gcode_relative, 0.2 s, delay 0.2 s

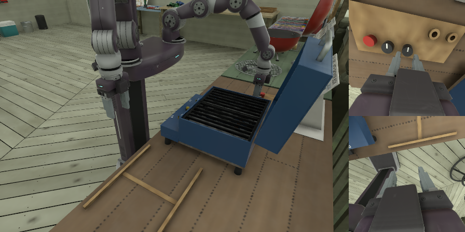R 199 -397 216, 0 1 -100, 0 -100 -1, 60. L 535 260 68, 0 0 -100, -1 -100 0, 34. Base. Camera 674 -804 594, -43 70 -56, 85 52 0

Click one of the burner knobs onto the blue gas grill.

T2 G91 G1 X1.3 Y-0.3 Z-10.3 A0.0 B0.0 C-0.2 S51.6
